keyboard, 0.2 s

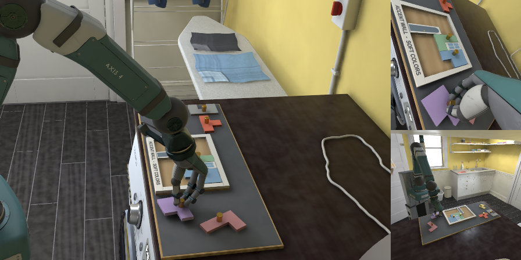R 7 725 847, -22 93 -28, 77 34 53, 8, tips 15 35 124, 24 58 126, 6 56 125. Base. Camera 1809, 3 53 85, 100 -5 0

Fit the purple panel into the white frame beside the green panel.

> a1 r11 w6 x8 index 0 -1 0 middle 0 -1 -1
